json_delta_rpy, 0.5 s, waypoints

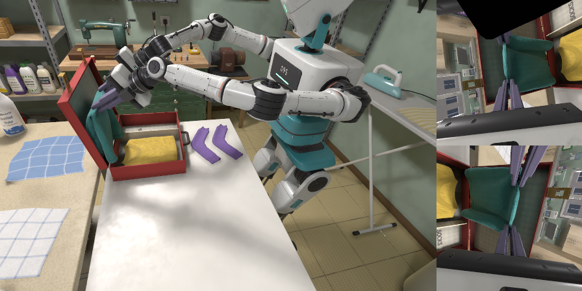R 792 -107 289, 82 -2 -57, 57 -2 82, 6. L 795 20 292, 79 -27 -55, -57 1 -82, 7. Base. Camera 618 729 681, -24 -74 -63, -96 26 7

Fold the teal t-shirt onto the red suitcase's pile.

{"right": {"position": {"x": -13.4, "y": 0.3, "z": -25.6}, "rotation": {"roll": 0.0, "pitch": -0.1, "yaw": 0.0}, "grip": 0.06}, "left": {"position": {"x": -14.0, "y": 0.4, "z": -25.7}, "rotation": {"roll": 0.0, "pitch": 0.0, "yaw": -0.5}, "grip": 0.06}}
